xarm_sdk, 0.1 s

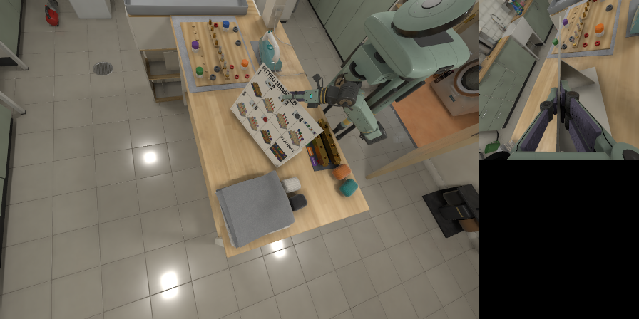R 733 63 257, 52 -59 -62, -84 -23 -49, 2. Base. Camera 1278 486 939, -30 -28 -91, -91 37 19
arm.set_servo_cartesian([733.4, 63.0, 256.7, -141.8, -38.0, -100.5])
arm.set_gripper_position(18)
base.move(0.0, 0.0, 0.0)

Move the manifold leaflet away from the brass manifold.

arm.set_servo_cartesian([741.6, 72.2, 257.7, -141.4, -38.4, -93.8])
arm.set_gripper_position(1)
base.move(0.0, -0.2, 0.0)
